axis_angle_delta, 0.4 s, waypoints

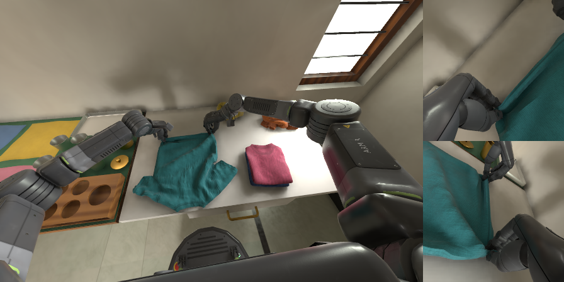R 583 -79 852, 3 6 -100, 35 93 7, 0, tips 13 40 124, 22 49 125, 2 51 126, -13 47 122, -28 49 109. L 572 153 851, -1 0 -100, -98 20 1, 0, tips 16 -40 125, 22 -52 126, 5 -47 125, -12 -47 122, -28 -49 109. Base. Head -8 48. Camera 90 -11 1381, 63 -9 -77, -14 -99 1

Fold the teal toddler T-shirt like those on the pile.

right position: 2.8 -0.6 -0.2; rotation: 0.03 0.06 -1.00 3.2; thumb: 0.9 4.4 -2.7; index: -0.5 -2.5 -1.4; middle: 0.3 -1.3 -0.7; ring: 0.0 0.1 0.0; little: 0.0 0.1 0.0
left position: 3.8 -0.5 -0.2; rotation: -0.04 -0.19 -0.98 1.9; thumb: 0.5 -4.4 -2.6; index: -0.4 2.8 -1.4; middle: 0.1 1.2 -0.7; ring: 0.0 -0.1 0.0; little: 0.0 -0.1 0.0
base: 0.0 0.0 0.0
head: -0.4 -0.1
